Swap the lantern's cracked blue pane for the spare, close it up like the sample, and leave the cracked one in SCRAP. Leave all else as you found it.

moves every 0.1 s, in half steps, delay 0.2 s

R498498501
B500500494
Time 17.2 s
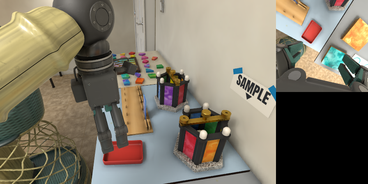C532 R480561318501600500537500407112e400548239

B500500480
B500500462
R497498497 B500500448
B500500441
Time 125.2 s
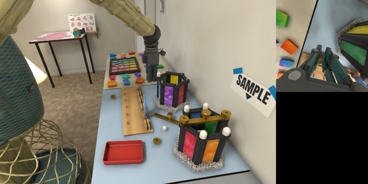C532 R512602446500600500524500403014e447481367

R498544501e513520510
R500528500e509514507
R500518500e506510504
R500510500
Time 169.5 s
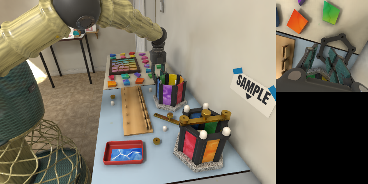C532 R523603463500600500599500513036e460503369

hold
hold
hold
R500520500e505512496
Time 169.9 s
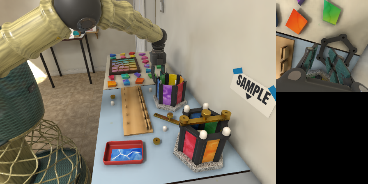C532 R523604463500600500599500513036e460504369

R500540500e510524498
R500546500
R499536498
R499520498
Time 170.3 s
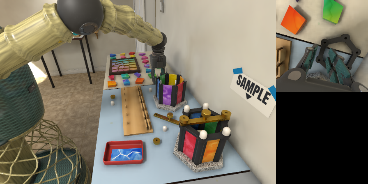C532 R523610463499600500599501513036e462508370

R500506500
hold
R500498500499500498472
hold
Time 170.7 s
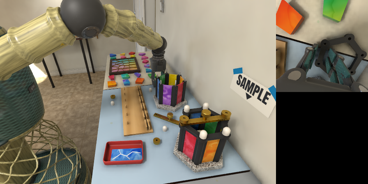C532 R523613462500600500599500513036e462509370

R498500501
hold
hold
hold
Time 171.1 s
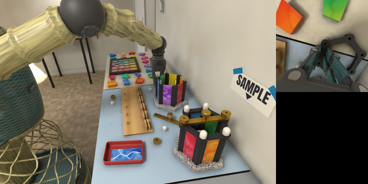C532 R523613462500600500599500513019e462508370

hold
hold
R500502500
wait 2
R500484500
R500466500
R499444498
R498430496e489472485
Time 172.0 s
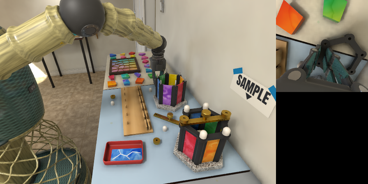C532 R523610462500600500599500513019e461506370

R500422494
R501418491
R498408486501498502500
R496398476
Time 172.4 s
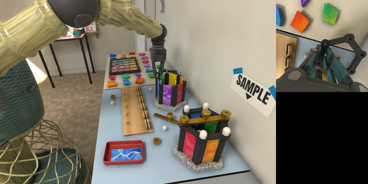C532 R523593461500600500599500513019e458499367

R497396456e478452453
R495400437e476452436
R494418414e473456420
R493440399e475464409
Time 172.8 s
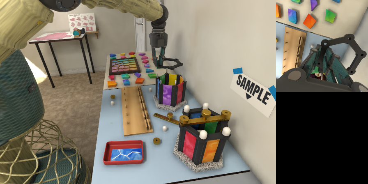C532 R522572452500600500599500514019e453488357

R491470395
R494490403498498501500
R495502422
R495504441e491500447
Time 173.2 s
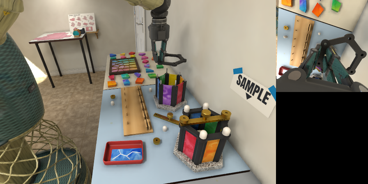C532 R520563428500600500599500515019e448482337

R495510452
R497514458500500500500
R497518473
R498518490
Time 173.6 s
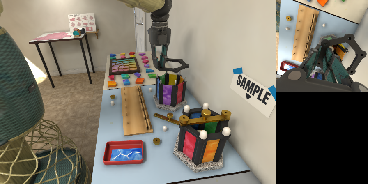C532 R519565419500600500599500515019e446482327

R499512498
R500504500
hold
hold
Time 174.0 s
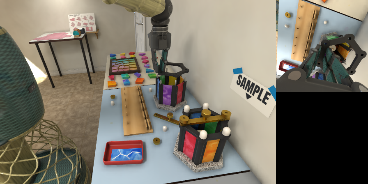C532 R519568417500600500599500515019e446483326

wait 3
R501498502
hold
hold
R498498501
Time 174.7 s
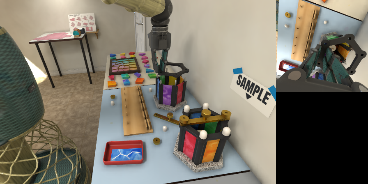C532 R519568417500600500599500515019e446483326

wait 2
R500516500
R502532499
R502534499
R500524500
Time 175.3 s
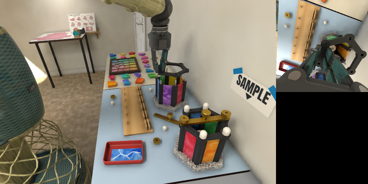C532 R519571417500600500599500515019e447484327

R498512501
hold
hold
R500514500
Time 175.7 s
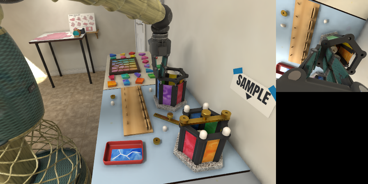C532 R519575417500600500599500515019e448484327

R500528500e509516496
R500532500
R500522500
R498508501
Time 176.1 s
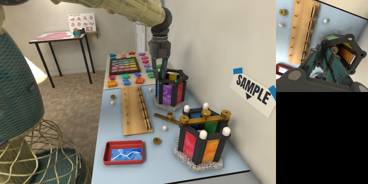C532 R520579417500600500599500515019e449487327

hold
hold
R500502500
R500500500500498500517
hold
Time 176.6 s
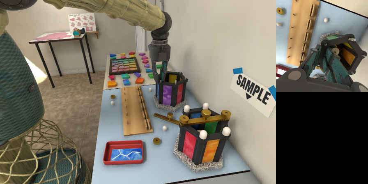C532 R519580417500600500599500515019e449487327

hold
hold
hold
hold
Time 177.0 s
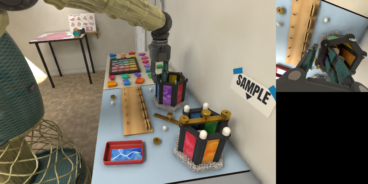C532 R519580417500600500599500516036e449487327

R498480501500502500500
R494462500
R478452500500506500500
R459456500500510500500
R442472501500512500500e470468480
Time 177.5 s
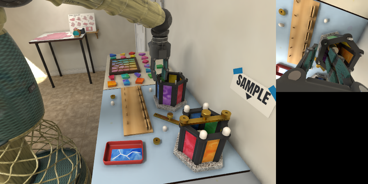C532 R517574417500600500599500513036e447483326

R426494500500512500500e471472477
R414516501500514500500e472474479
R405532501500516500500e473474483
R400546500500518500500e476476488
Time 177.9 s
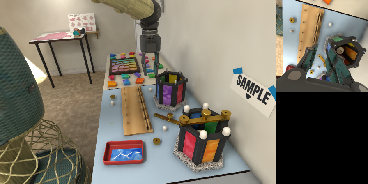C532 R505571417501600500600499505036e440477321

R398554499501522502500e479476496
R398562499499522503500e483478505
R403562501499520503500e484478513
R416560501501520502500e489482520
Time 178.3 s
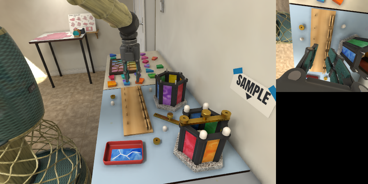C532 R483582417501600500600499490036e435471321

R429552501500520500500e492484523
R445546499500514500500
R461540499
R474536500501502502500
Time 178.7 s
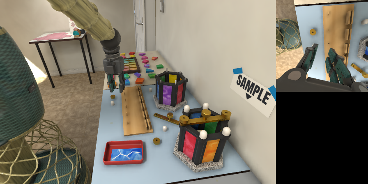C532 R465595417501600500597499476036e433467325

R481536501
R489530500500502500500
R496522500
R498512501
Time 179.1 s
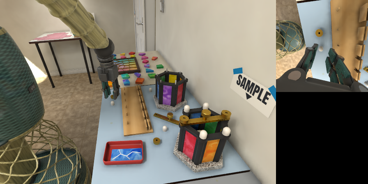C532 R460603417500600500597500474036e434468329

hold
hold
hold
hold
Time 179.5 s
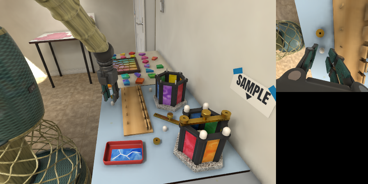C532 R460605417500600500596500473036e435468331

hold
R500514500
R500530500e518516512
R500538500
R500534500
R498520501500502500500
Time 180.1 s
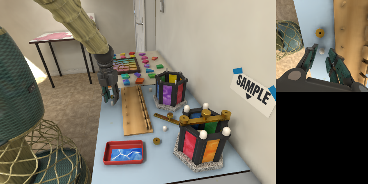C532 R460610417500600500596500473036e438470333

hold
hold
R500500500500500500471
R500500500
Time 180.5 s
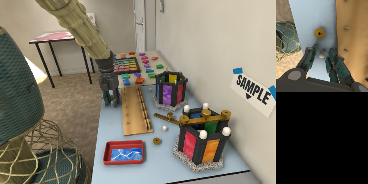C532 R460613417500600500596500473036e439471334

hold
hold
hold
hold
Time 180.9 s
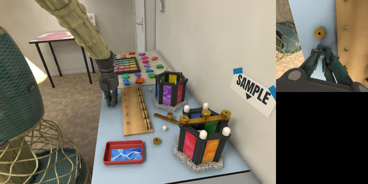C532 R460613417500600500596500472013e439471334

R501484502
R504466500
R512450502
R523442503e485492469
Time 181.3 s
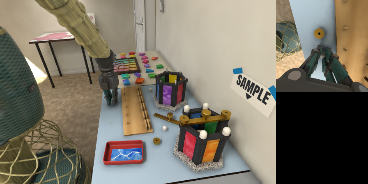C532 R460610417500600500596500473013e437470333

R537440506500502500500e490498472
R549442508e493500479
R563440511500504500500e499502487
R577440513500506500500e505506496
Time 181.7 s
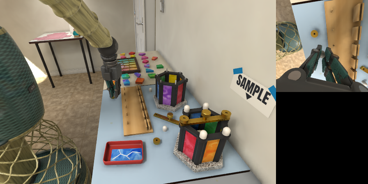C532 R469595419500600500596500471013e435469327

R590442514500506500500e510510504
R597442514500506500500e514514512
R601442514499506498500e516514517
R599444515499506498500e518514523
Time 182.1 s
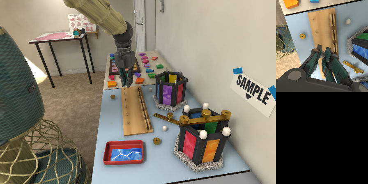C532 R487583421499600500595501467013e437471327

R590448514499506498500e519512525
R579456513499504498500
R562468509499504498500
R549478508
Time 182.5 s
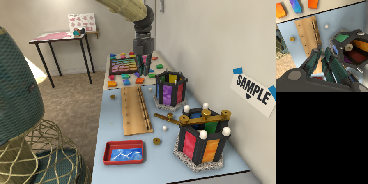C532 R507572424499600500593500464013e441474332

R542484506
R537490506500502500500
R526502504
R514512503
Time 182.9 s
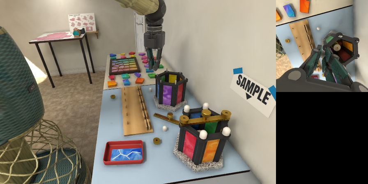C532 R516568425499600500592500462013e443476337

hold
hold
hold
R500500500
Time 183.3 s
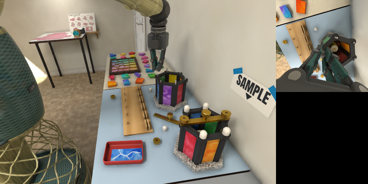C532 R518570425500600500592500462013e444477338

hold
hold
hold
R498518501e507510495
R498534501
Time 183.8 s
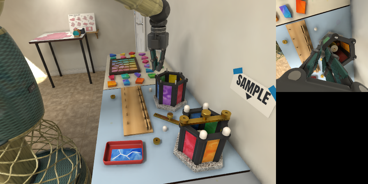C532 R518570425500600500592500462013e445477338

R500534500
R501522502
R499516503
R500516500
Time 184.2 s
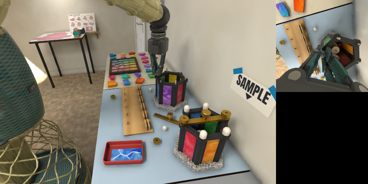C532 R518576425500600500592500462013e447480338

R500510500502500499500
hold
R500510500
hold
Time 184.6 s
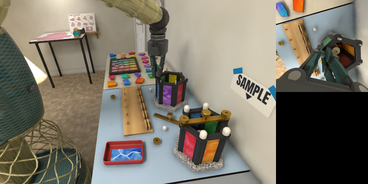C532 R518577425500600501592500462013e447480337

R500512500
R500520500
R500528500
R500530500
R500528500
R500520500
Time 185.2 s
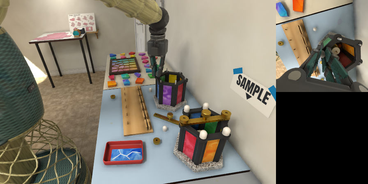C532 R518577425501600501592500462013e447480338

R500512500
R500504500
R500496500
hold
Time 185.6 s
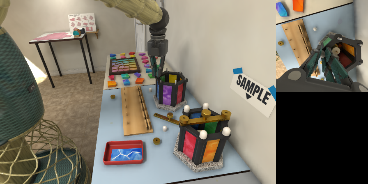C532 R518577425500600501592500462013e446480338

hold
R500494500500500500523
hold
hold
hold
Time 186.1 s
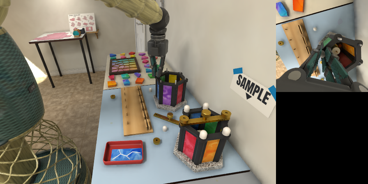C532 R518577425500600501592500462018e446479337

hold
hold
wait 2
R501480502e497498497
R499458503500502500500e490490498
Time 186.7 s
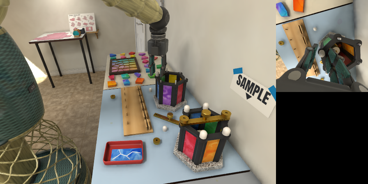C532 R518577425500600500592500462036e446479338

R494450516500512500500e486480512
R486458534500526500500e484474530
R479484559498544501500e487474557
R475514575497562499500e489478578
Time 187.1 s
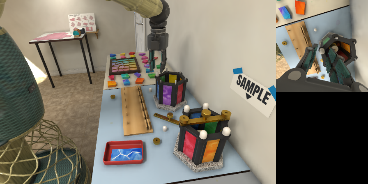C532 R517568427500600501590500456036e443476340

R473550576499568498500e495490587
R476578566500564500500
R485596541500552500500
R494598516502540499500
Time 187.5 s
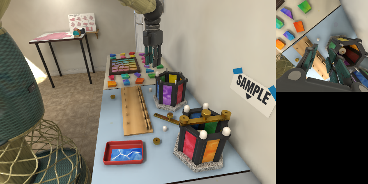C532 R512577444500600500557500418036e442473358

R498584501502530499500e516524524
R499568498502524499500e514522518
R500556500500520500500e512518519
R500548500500516500500e510514518
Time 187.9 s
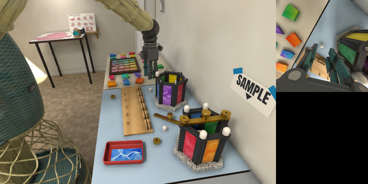C532 R511596446500600500535500406036e445478366

R498538501499510498500e508512514
R498528501499506498500e506510508
R500514500500504500500e502506504
hold
